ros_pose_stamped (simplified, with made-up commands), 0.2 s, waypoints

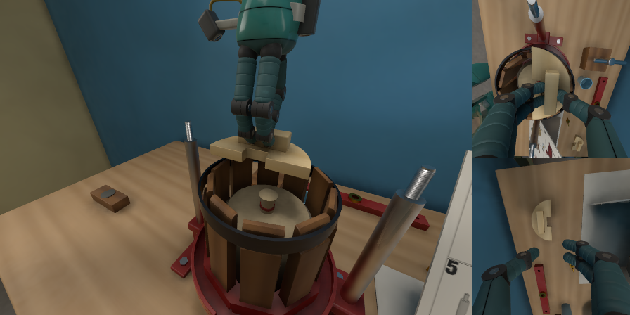R 350 -556 176, 2 -1 -100, -84 54 -3, 36, tips 0 -27 145, 12 26 146, -12 26 146. L 415 -38 271, 3 -2 -100, 88 -47 4, 13, tips 0 15 145, 12 -15 146, -12 -16 146. Base. Head 0 28. Camera 199 0 345, 88 0 -47, 0 -100 0
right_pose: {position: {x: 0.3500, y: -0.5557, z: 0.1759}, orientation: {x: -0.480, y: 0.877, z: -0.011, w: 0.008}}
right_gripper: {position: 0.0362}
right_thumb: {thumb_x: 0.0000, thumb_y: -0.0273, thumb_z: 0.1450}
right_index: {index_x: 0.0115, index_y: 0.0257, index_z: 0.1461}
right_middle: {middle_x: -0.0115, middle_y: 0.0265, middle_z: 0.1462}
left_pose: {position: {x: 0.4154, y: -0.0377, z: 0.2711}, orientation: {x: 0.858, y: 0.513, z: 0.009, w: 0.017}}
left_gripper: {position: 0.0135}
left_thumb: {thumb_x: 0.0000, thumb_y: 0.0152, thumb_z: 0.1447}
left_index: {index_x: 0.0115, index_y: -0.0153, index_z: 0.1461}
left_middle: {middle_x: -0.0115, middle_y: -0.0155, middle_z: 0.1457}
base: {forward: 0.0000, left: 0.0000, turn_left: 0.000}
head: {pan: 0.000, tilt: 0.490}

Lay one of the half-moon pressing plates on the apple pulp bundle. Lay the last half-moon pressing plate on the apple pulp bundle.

right_pose: {position: {x: 0.3737, y: -0.5707, z: 0.1272}, orientation: {x: -0.482, y: 0.876, z: -0.016, w: 0.010}}
right_gripper: {position: 0.0363}
right_thumb: {thumb_x: 0.0000, thumb_y: -0.0271, thumb_z: 0.1450}
right_index: {index_x: 0.0115, index_y: 0.0256, index_z: 0.1461}
right_middle: {middle_x: -0.0115, middle_y: 0.0266, middle_z: 0.1461}
left_pose: {position: {x: 0.4154, y: -0.0377, z: 0.2711}, orientation: {x: 0.859, y: 0.512, z: 0.009, w: 0.016}}
left_gripper: {position: 0.0000}
left_thumb: {thumb_x: 0.0000, thumb_y: -0.0121, thumb_z: 0.1305}
left_index: {index_x: 0.0115, index_y: 0.0105, index_z: 0.1332}
left_middle: {middle_x: -0.0115, middle_y: 0.0103, middle_z: 0.1328}
base: {forward: 0.0000, left: -0.0001, turn_left: 0.000}
